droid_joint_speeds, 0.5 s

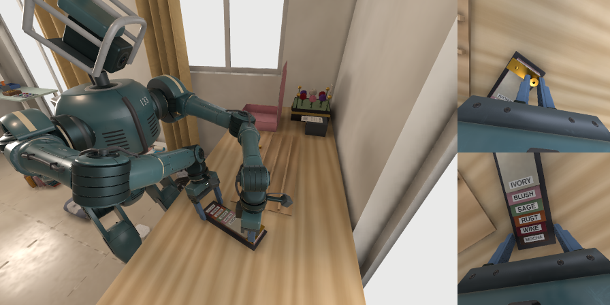R joints 96 -2 -113 107 -107 72 -64, 357 65 17, 29 -1 -96, -5 -100 -1, 79. L joints 77 12 -82 70 -104 91 78, 533 35 41, 1 0 -100, 36 -93 1, 16. Torso joints 337. Base. Camera 699 -300 563, -49 68 -54, 82 57 -3

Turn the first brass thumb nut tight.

[0.00, 0.00, 0.00, 0.00, 0.00, 0.00, 0.00, 0.33, 0.07, 0.00, -0.12, -0.01, 0.10, -0.06, -2.07, 0.93, 0.000, 0.000, 0.000, 0.000]
